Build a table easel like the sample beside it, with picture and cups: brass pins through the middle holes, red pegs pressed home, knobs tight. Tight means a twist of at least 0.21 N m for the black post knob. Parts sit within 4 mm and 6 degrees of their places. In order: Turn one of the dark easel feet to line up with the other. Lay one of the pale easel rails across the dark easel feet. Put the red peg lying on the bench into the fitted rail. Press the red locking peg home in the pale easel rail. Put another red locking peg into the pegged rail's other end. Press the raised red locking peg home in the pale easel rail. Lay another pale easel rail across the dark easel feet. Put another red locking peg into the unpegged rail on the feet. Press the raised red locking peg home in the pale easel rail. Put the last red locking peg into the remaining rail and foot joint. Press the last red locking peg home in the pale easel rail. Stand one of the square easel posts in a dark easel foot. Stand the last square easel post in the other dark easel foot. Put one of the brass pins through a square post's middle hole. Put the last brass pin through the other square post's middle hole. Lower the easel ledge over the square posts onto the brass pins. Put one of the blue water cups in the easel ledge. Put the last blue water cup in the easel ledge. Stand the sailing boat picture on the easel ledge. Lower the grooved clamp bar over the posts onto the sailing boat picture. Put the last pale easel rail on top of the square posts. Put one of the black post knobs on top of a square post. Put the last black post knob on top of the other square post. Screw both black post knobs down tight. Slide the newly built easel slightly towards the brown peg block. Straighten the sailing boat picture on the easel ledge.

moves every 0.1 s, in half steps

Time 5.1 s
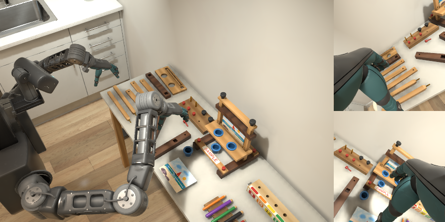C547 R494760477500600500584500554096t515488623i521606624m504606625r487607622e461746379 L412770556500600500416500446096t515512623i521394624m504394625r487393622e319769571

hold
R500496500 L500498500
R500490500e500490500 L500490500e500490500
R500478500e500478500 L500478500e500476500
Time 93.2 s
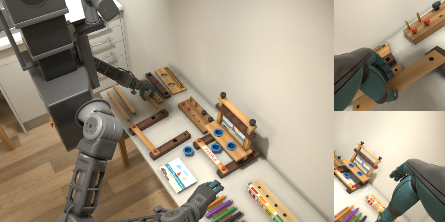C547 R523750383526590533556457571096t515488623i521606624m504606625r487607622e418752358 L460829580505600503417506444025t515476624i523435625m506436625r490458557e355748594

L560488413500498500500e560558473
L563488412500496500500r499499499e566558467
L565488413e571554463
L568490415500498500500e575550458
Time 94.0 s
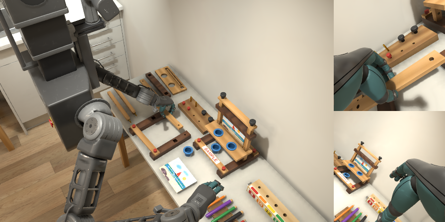C547 R523750383526591533556457571096t515488623i521606624m504606625r487607622e418752358 L489825545505600504419506441025t515476624i523435625m506436625r489457556e386769577

L552518447501498498500
L531528467500498500500
L514524485
L504516498
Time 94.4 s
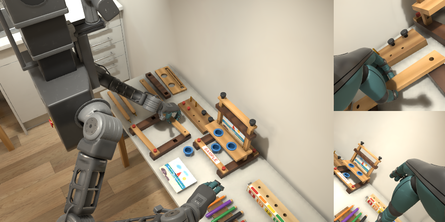C547 R523750383526590533556457571096t515488623i521606624m504606625r487607622e418752358 L495830539505600504420506441025t515476624i523435625m506436625r489457556e394772569

L499508502
hold
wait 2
L501502503
L501508503499502502500
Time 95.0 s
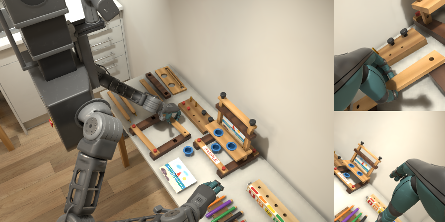C547 R523750383526590533556457571096t515488623i521606624m504606625r487607622e418752358 L495831539505600504420507441025t515476624i523435625m506436625r489457556e394772569

L501510503501504503500
L502510501
L501508498
L500506500
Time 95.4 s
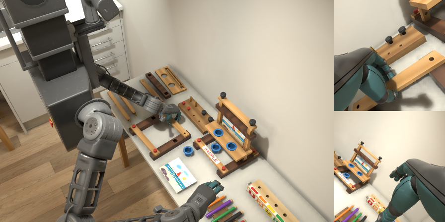C547 R523750383526590533556457571096t515488623i521606624m504606625r487607622e418752358 L495833540504600504419506442025t515476624i523435625m506436625r489457556e394772569

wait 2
Lt501492499i500503500m500504499
Lt500499500i500500501m500500501
Lt500502500i500498500m500498500
Lt500504499i500496499m500496499
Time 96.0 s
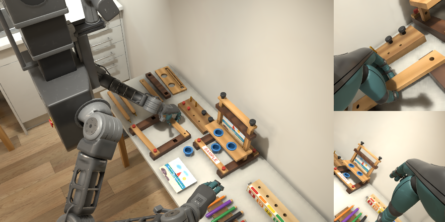C547 R523750383526590533556457571096t515488623i521606624m504606625r487607622e418752358 L495833540504600504419506442029t515478625i523434626m506434626r489457556e394772569

L500502500t500506499i500492499m500491499r500501502
Lt500504500r501502506
Lt500501500r501503507
Lt500499500m500499500r500501506
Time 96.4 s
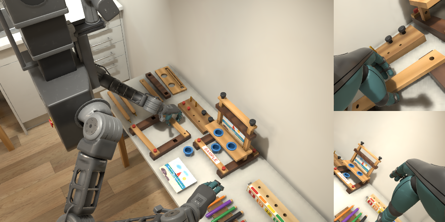C547 R523750383526590533556457571096t515488623i521606624m504606625r487607622e418752358 L495833540504600504419506442041t515482624i523426625m506426625r490460562e394772569

L500490500t500498500r500500504
L500470500r500500503
L500456500
L500452500e505488515
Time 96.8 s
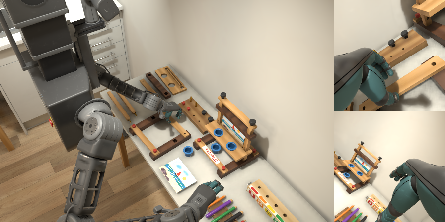C547 R523750383526590533556457571096t515488623i521606624m504606625r487607622e418752358 L495827539504600504419506442039t515480624i523426625m506426625r490460566e394772570

L500464500
L502482501
hold
hold
Lt500501501i500498501m500501500
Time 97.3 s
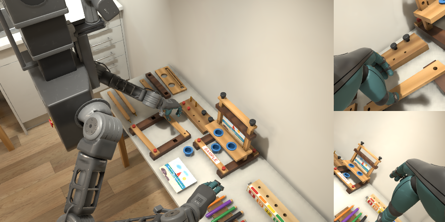C547 R523750383526590533556457571096t515488623i521606624m504606625r487607622e418752358 L495823540504600504419506442039t515480624i523426625m506426625r490460566e395770571

Lt500508501i499491502m499509496
Lt500519501i496480501m499525478
Lt500526499i493474498m499526463
Lt500523498i496479497m499517460
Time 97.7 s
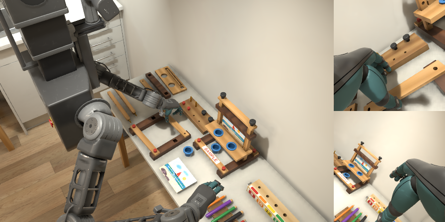C547 R523750383526590533556457571096t515488623i521606624m504606625r487607622e418752358 L495823540504600504419506442055t515498626i520406626m505450602r490460566e395770571

Lm500507476
Li497496499m501503490
Lm501500494
Lt500501500
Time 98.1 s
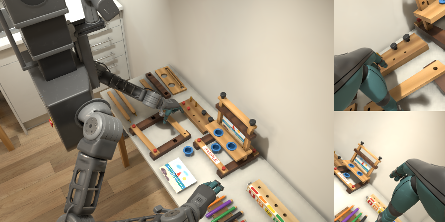C547 R523750383526590533556457571096t515488623i521606624m504606625r487607622e418752358 L495823540504600504419506442071t515512623i516394624m506457577r490460566e395770571

Lt500488501i499512502
hold
Lt500487501i500515501
Li500511500
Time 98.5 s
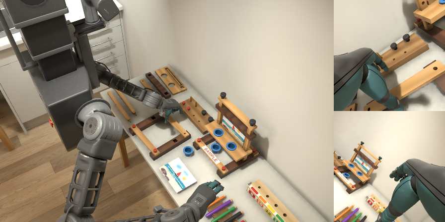C547 R523750383526590533556457571096t515488623i521606624m504606625r487607622e418752358 L495823540504600504419506442052t515499626i515408626m506456574r490460566e395770571

Lt500495499i500510500
Lt500491500i500511500
Lt500489500i500511500
Lt500490500i500511500
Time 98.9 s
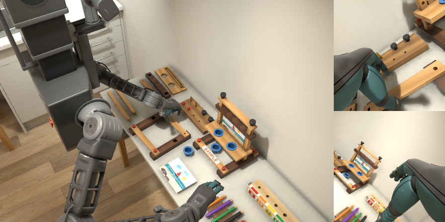C547 R523750383526590533556457571096t515488623i521606624m504606625r487607622e418752358 L495823540504600504419506442035t515489625i515422626m506456574r490460566e395770571

Lt500491500i500506500
Lt500491500i500505500
Lt500501499
Lt500497499i500508499m500500499r500500499
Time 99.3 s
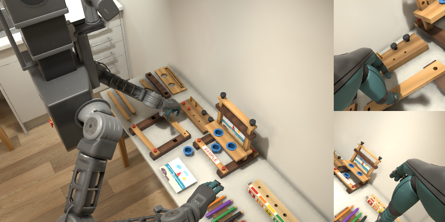C547 R523750383526590533556457571096t515488623i521606624m504606625r487607622e418752358 L495823540504600504419506442022t515480625i515430626m506456574r490460566e395770571

Lt500499500i500502500m500500501r500500501
Lt501493500i501505499m500501500r500500499
Lt500496500i500497500m500500501r500500501
hold
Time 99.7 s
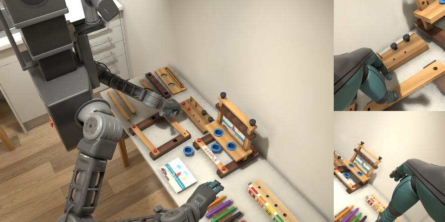C547 R523750383526590533556457571096t515488623i521606624m504606625r487607622e418752358 L495823540504600504419506442016t516476624i516434625m506457574r490460566e395770571

hold
hold
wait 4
L502498504502502501500
L509496517505506503500
